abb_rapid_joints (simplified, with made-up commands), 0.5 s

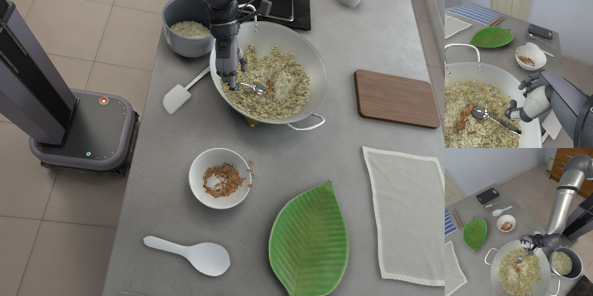R joints 116 7 33 70 99 66 -13, 645 -132 138, 53 8 -85, -17 -96 -20, 17, tips 14 19 91, 14 60 92, 5 37 62, -8 34 55. Torso joints 816. Camera 548 -543 682, 11 37 -92, 98 9 15
MoveAbsJ [115.6,7.1,33.2,70.1,99.0,65.8,-12.7], v10, fine, tool0;
g_MoveTo 17.2;
Set_thumb [14.3,18.7,90.7];
Set_index [14.3,59.9,91.6];
Set_middle [5.5,37.0,62.1];
Set_ring [-8.4,33.6,55.1];
Set_torso [816.5];

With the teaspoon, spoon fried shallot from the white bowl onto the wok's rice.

MoveAbsJ [107.4,-1.0,35.8,50.7,101.9,75.2,-43.2], v200, fine, tool0;
g_MoveTo 17.8;
Set_thumb [14.3,18.6,90.7];
Set_index [14.8,60.3,92.1];
Set_middle [5.5,37.1,62.2];
Set_ring [-8.5,33.9,54.5];
